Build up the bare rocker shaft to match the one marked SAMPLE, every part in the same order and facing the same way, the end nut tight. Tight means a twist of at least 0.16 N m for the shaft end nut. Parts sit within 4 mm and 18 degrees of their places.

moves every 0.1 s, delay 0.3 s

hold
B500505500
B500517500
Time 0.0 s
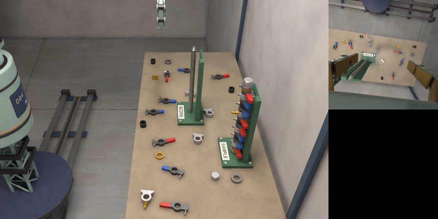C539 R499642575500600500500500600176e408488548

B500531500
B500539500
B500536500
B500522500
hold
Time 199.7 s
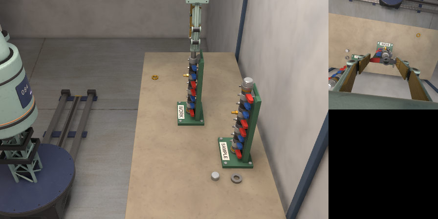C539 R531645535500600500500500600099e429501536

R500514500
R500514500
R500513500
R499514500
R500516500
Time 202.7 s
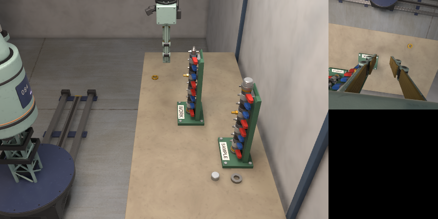C539 R503681569500600498499502600053e430504556

R483547552
R484546550
R486544546
R488541540502499499500
R490537531502498499500
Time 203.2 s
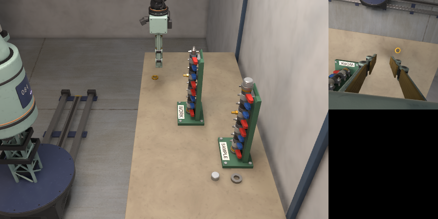C539 R494705597499600498500502600053e438517577

R493531522502498500500
R496522513502498500500
R499515507
R499510503
R500506501
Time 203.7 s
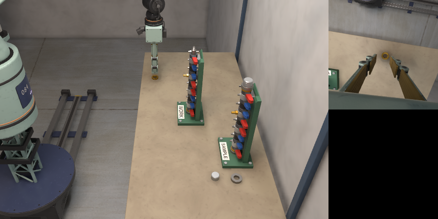C539 R488725614499600498498502600053e443532594

R500502500
hold
hold
R501504500
R501509500
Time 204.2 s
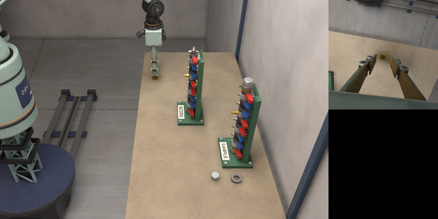C539 R488728615500600499497501600053e445536596

R501516500
R500518500
R500516500
R500510500
R499506500
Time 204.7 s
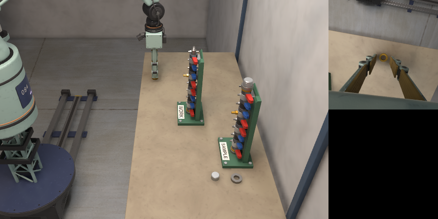C539 R488733615500600499497501600053e447539597

R499504500
hold
hold
R500500500500500500475
hold
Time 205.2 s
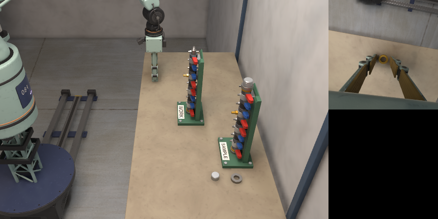C539 R488737615500600500497500600053e449543598

hold
hold
hold
hold
hold
hold
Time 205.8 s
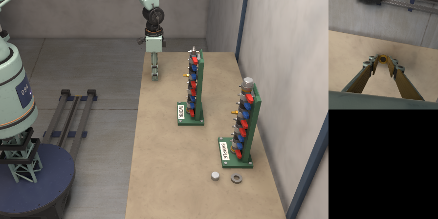C539 R488737615500600500497500600035e449543598

R500494500500500500490
R501485499
R504471494
R508460488500501500500
R514449480500502501500
R518443473
R521441469
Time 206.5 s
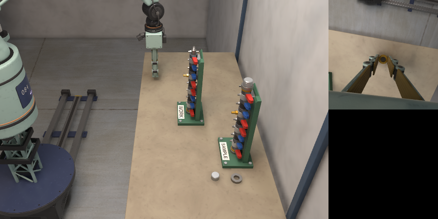C539 R489729614501600500497500600034e447538596

R522441468500499501500
R523442468
R522442467499498501500
R522442466
R523443466498498500500
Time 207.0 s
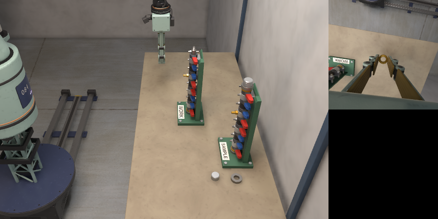C539 R499699599500600501498499600034e438518580

R523444465499498500500
R524445462
R525448458499499500500
R526452456
R527458451
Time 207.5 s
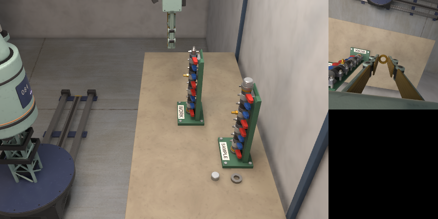C539 R511669582500600501494499600034e428504564

R527464448
R525475448499502500500
R522484451499503500500
R518495459498503500500
R513500466498503500500
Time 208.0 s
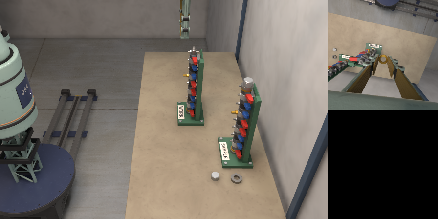C539 R524646557500600501494499600034e425498549

R509503476498503499500
R506503484
R503503491499501499500
R502502495499501500500
R501501498
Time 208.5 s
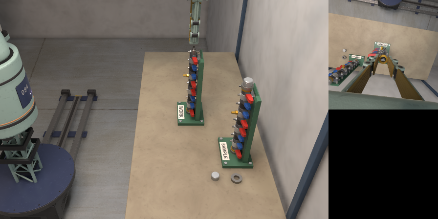C539 R532644540500600501499499600034e429501539

hold
hold
hold
R499505500
R498510500
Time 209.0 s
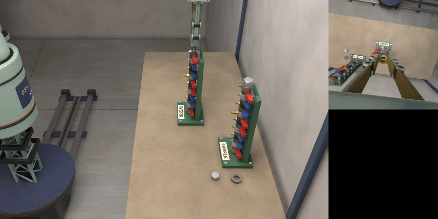C539 R532645538500600500500500600034e430502538

R499514500
R500515500
R500514500
R500512500
R500510500500500499500
R500510500
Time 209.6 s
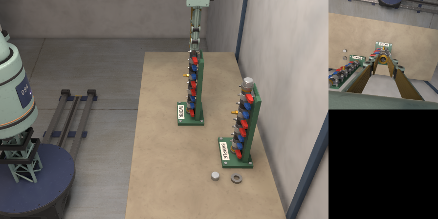C539 R532650538500600500500500600034e432504538

R500508500
R500505500500500500510
R500502500500500500508
hold
R500500500
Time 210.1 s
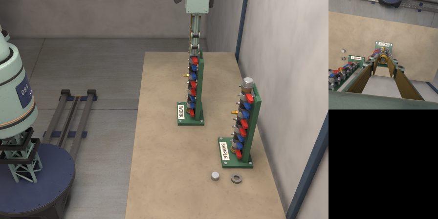C539 R532656538500600500500500600034e433506538

hold
hold
hold
R494497500
R486494500
R475488500
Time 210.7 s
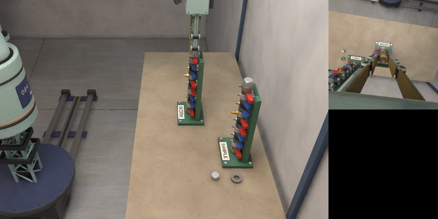C539 R532656538500600500500500600043e434506538

R469486500500500500515
R469488496
R475494489
R481504473
R485513458500499502500
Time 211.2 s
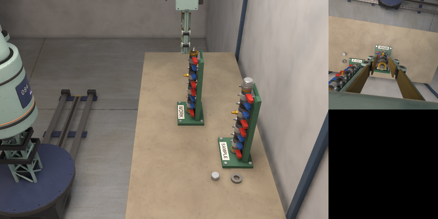C539 R521652537501600500500500600043e426499538

R489521445501494501500
R492525439500488501500
R497527436500483500500
R505530437499480499500
R513532439499479498500
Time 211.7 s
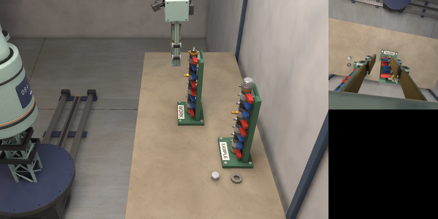C539 R513657518501600501494499600058e422496529

R520533442499478497500
R527534445499477497500
R532536447499476497500
R537536450499475496500
R539536453500474496500
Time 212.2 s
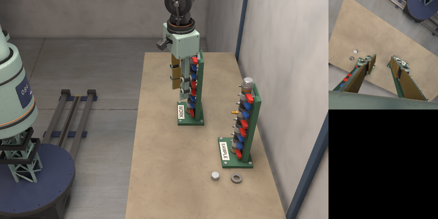C539 R518673486502600503458498591058e431507509

R542535455500474495500
R543537456500474495500
R542535459501475495500
R541534462501476496500
R538531467501479496500
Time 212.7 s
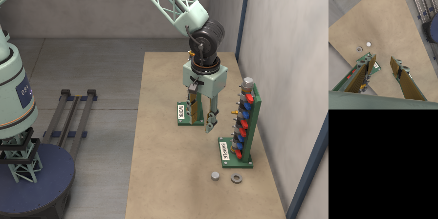C539 R538692461502600508421497562058e447533490

R536529472500482496500
R535528476500485496500
R534530483500488496500
R532530489500491496500
R527531494500494497500
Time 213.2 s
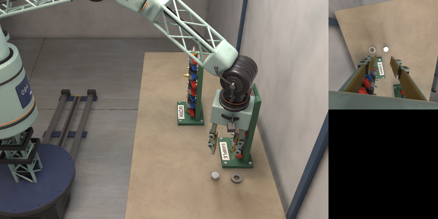C539 R557707443500599512404497527058e460567477

R520531499500497497500
R512527501
R507519502499499497500
R504511502
R502507502
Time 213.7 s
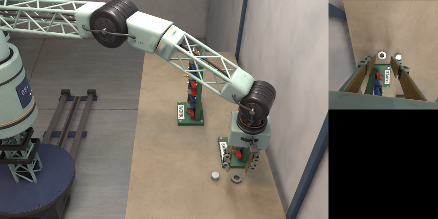C539 R569723439500599515401498514058e467600473

R501503501
hold
hold
R500504501
R500510502
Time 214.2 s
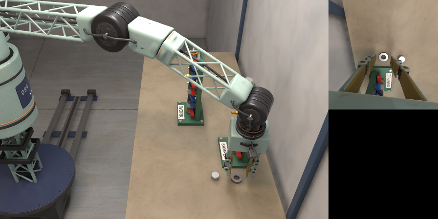C539 R571728440502599514401500513058e467604473

R501516503
R501518504
R501515503
R501510501
R501505500
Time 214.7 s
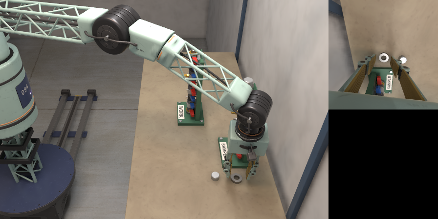C539 R571732441502599514401500513058e468606473

R500505501
hold
hold
hold
R500500499500500500475
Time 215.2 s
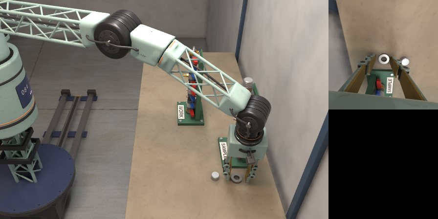C539 R571737441502599514401500513058e468610474

hold
R500500500
hold
hold
hold
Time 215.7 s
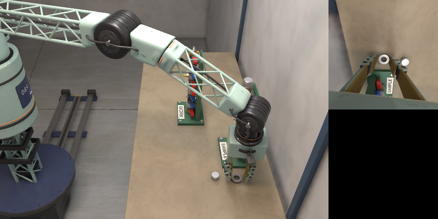C539 R571737441502599514401500513041e468610474

hold
R500500500500500500490
hold
hold
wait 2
R500493500
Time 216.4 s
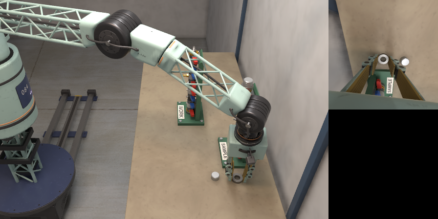C539 R571737441502599514401500513039e468610474

R499484500
R495468501
R490456503500501501500
R484447505500503501500
R482445506500505501500
R479444506501508502500
R479444506501513502500
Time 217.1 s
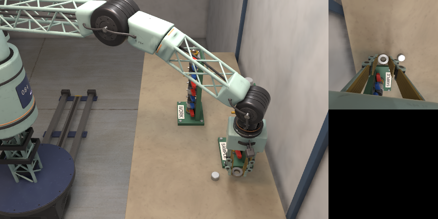C539 R569726442503599513401501514039e467596474

R478444507502517502500
R477441508501522502500
R476439508501525502500
R475437511501526503500
R474438514502527503500
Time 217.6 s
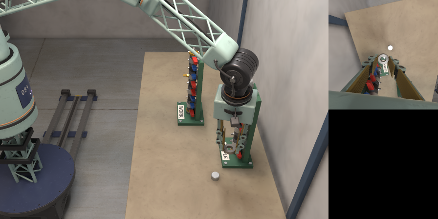C539 R559697445507599512406503533039e457560477

R474440523501527503500
R476443533501526502500
R479450546501524502500
R481458555501523503500
R484468562501522503500
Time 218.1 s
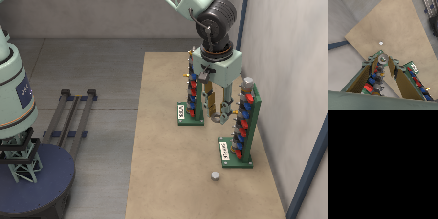C539 R545666452512599509432502573039e440526486

R487475567501521503500
R490483569501521502500
R492488571502520502500
R495493572502519501500
R496498572502517501500
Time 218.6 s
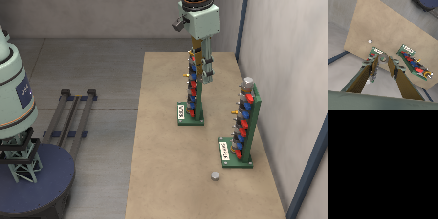C539 R535646480515599503467502595039e425502507

R498501567501513501500
R498503560501508501500
R499503550
R499504540
R500503528502498500500
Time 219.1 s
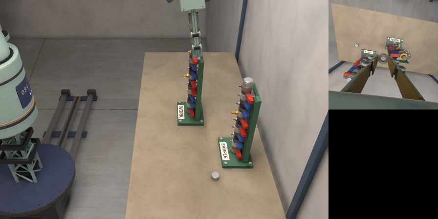C539 R532643517515599498500502600039e421495528

R500503519
R500501511502498500500
R500500507
R501500503
hold
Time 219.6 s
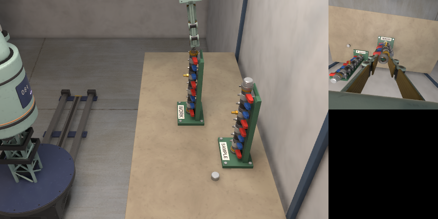C539 R531644536514599499501501600039e421495538

hold
hold
R499503501
R499508501
R500512500
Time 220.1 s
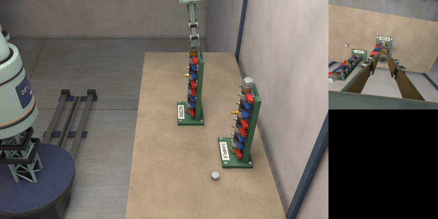C539 R532644537514599500500500600039e422495538

R501514500
R500513500
R500511500
R500508500
R500507500
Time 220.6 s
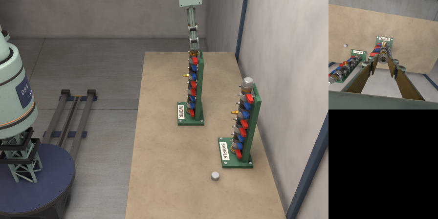C539 R532649538514599500500500600039e424497538

R499506500
R499503500500500500510
R500501500500500500508
hold
R500501500
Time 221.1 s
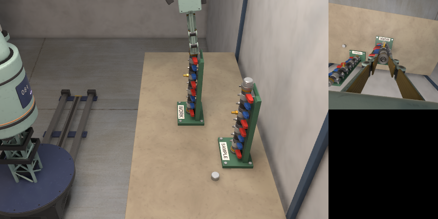C539 R532654538514599500500500600039e426498538

hold
hold
hold
R494497500
R487494500
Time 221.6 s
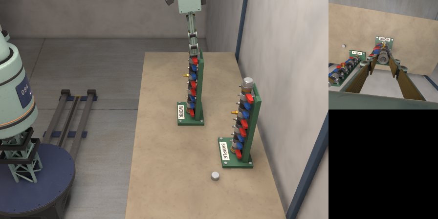C539 R532654538514599500500500600048e426499538

R476488500
R469485500
R469488496
R474494490500499501500
R482506475500498502500
R487515461500496502500
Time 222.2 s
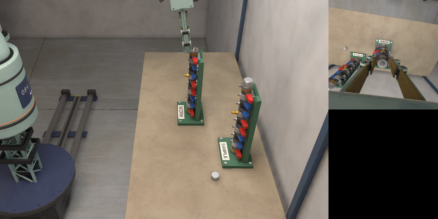C539 R523650538515599500500500600048e418492538

R492525447500490502500
R496530441500483502500
R503533440500478501500
R510536441499476501500
R516539444498475501500
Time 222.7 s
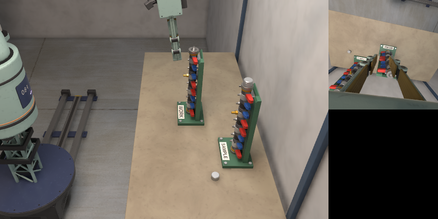C539 R513654522514599501492500600048e415490529

R521541447498474500500
R525541449499473499500
R527542450499472499500
R529542452498472498500
R531543454498472498500
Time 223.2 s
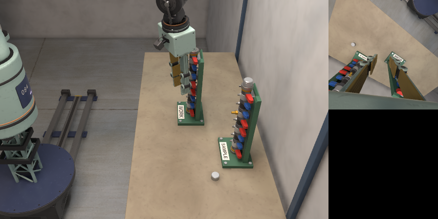C539 R519673493510599507450498587048e430506508

R532543455498472497500
R532544455499473497500
R529543459497475498500
R527541462495478498500
R524539468492484499500
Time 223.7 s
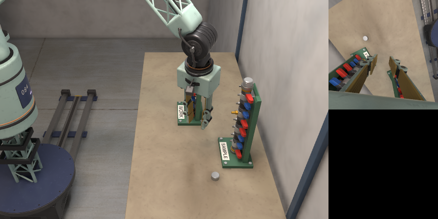C539 R534695468504599512414497551048e447534489

R521537471490490499500
R517533479491495499500
R512528485493498498500
R508521491495499498500
R505515496496500498500
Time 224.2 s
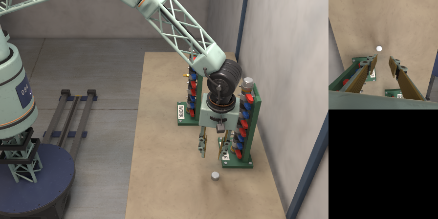C539 R547716448499600507402497518048e459563480

R503509499
R502505500
hold
hold
hold
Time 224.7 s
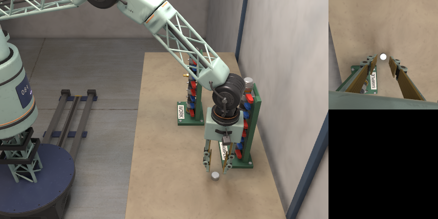C539 R551727444499600501401499515048e463573479

R500504500
R499510500
R499516500
R500518500
R500516500
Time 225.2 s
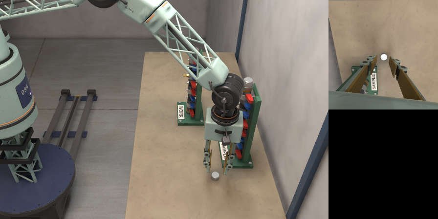C539 R551727444500600500401500516048e463573480

R500511500
R501505500
R501503500
hold
R500500500500500500475
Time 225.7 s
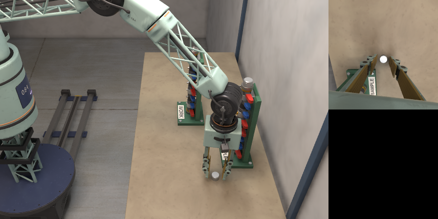C539 R551735444500600500401500516048e465578479

hold
hold
hold
hold
hold
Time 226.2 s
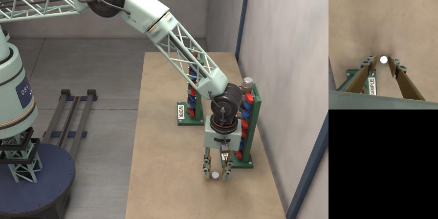C539 R551736444500600500401500516039e465579479

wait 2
R500494500500500500490
R499486501
R496472503
R493461507
R485452515500499500500
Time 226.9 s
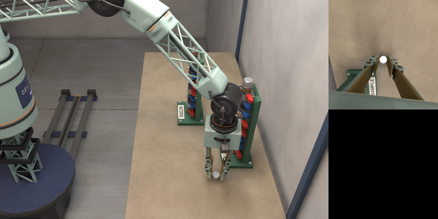C539 R551735444500600500401500516030e465579479

R479447523501498501500
R479445531501495502500
R484445536501491503500
R488448540501482503500
R490448542501474503500
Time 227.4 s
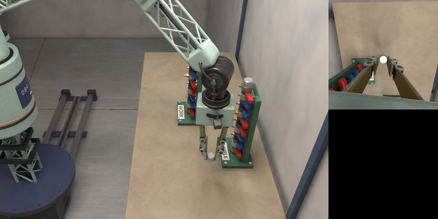C539 R544712451503600499401503514030e458556484

R491448543501470503500
R493448543501467503500
R493449544501466502500
R494449545501466502500
R494451546501466502500
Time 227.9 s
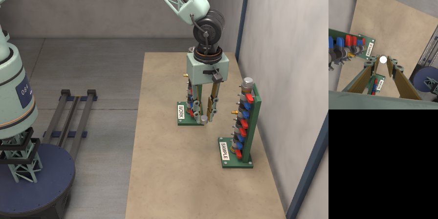C539 R538685472502600499404501473030e448530498

R495453547501465502500
R495457550501466502500
R496460553501469502500
R497465555501476502500
R497471556501483502500
